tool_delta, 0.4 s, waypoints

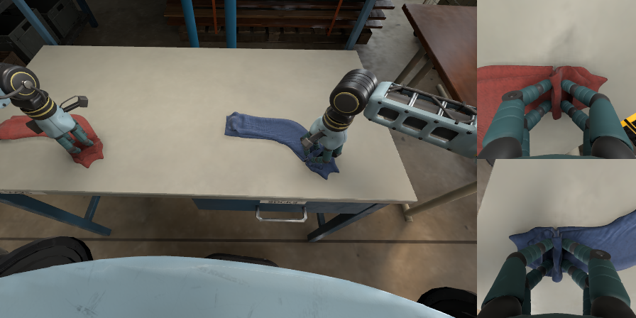R 220 508 311, 0 100 0, -56 0 83, 9, tips 19 -11 131, 19 14 131, -19 14 131, -19 -12 131. L -458 509 345, 0 100 0, 66 0 -75, 11, tips 18 14 131, 19 -14 131, -19 -14 131, -19 14 131. Base. Head 7 60. Camera 1346, 0 87 50, 100 0 0

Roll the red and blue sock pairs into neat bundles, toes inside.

R500500502500500500491t500503500i500497500m500494499r500509500 L500500503500500500499t500501501i500503500m500506500r500497500 B500500500
